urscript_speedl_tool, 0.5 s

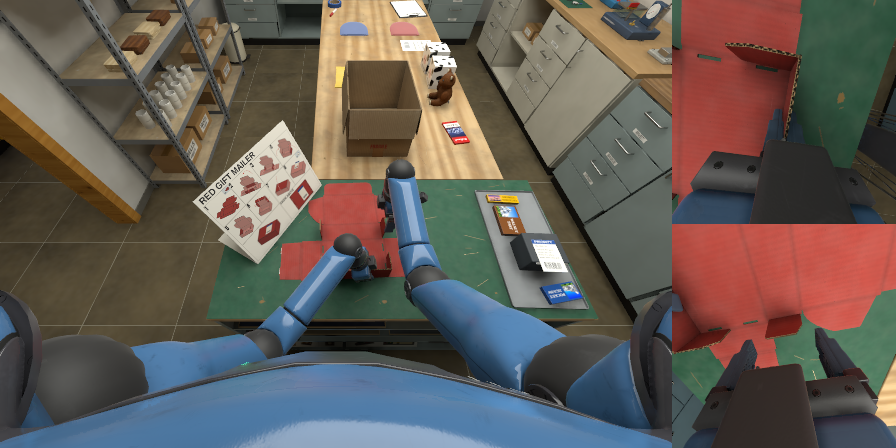R 179 755 499, 1 100 0, -3 0 100, 85. L 109 822 315, 35 94 2, 4 1 -100, 7. Base. Head 0 58. Camera 850, 0 85 53, 100 0 0

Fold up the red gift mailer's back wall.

speedl(in_tool([0.005, -0.001, 0.071, -0.01, 0.02, -0.02]), a=5) # right
rq_move(26) # right
speedl(in_tool([0.000, 0.000, 0.000, 0.00, 0.00, 0.00]), a=5) # left
rq_move(255) # left
set_base([0.000, 0.000, 0.000])
set_head([0.00, 0.00])
